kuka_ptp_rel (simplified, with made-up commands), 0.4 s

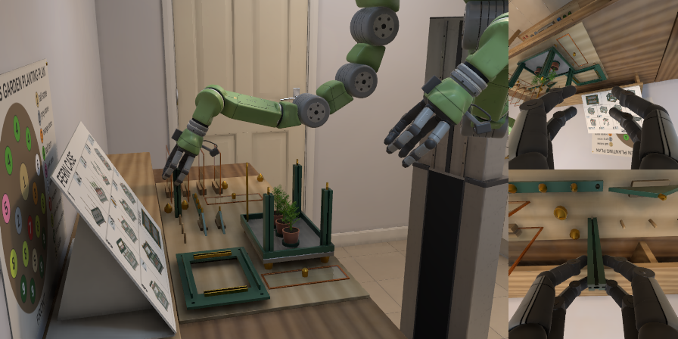R joints 12 18 30 56 152 89 67, 698 -338 134, 48 -13 -87, 27 96 0, 17, tips 19 -13 147, 18 19 146, -18 10 146, -18 -10 146. L joints 41 -13 81 62 108 -152 -83, 500 352 336, 50 -41 -76, 64 77 0, 52, tips 18 34 147, 18 -33 146, -18 -33 146, -18 34 146. Torso joints 847. Base. Camera 1162 1003 550, -46 -84 -27, -87 48 -1

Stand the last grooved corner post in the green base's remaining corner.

R: PTP_REL {A1 -0.07, A2 -0.28, A3 1.35, A4 0.72, A5 -0.94, A6 2.27, A7 -0.89}
R: GRIP(0.0)
R: SET_thumb({thumb_x 0.0, thumb_y 23.6, thumb_z -16.0})
R: SET_index({index_x 0.0, index_y -32.5, index_z -23.5})
R: SET_middle({middle_x 0.0, middle_y -29.7, middle_z -21.7})
R: SET_ring({ring_x 0.0, ring_y 30.2, ring_z -21.7})
L: PTP_REL {A1 0.07, A2 -0.09, A3 0.08, A4 0.02, A5 0.09, A6 -0.05, A7 0.01}
L: GRIP(52.0)
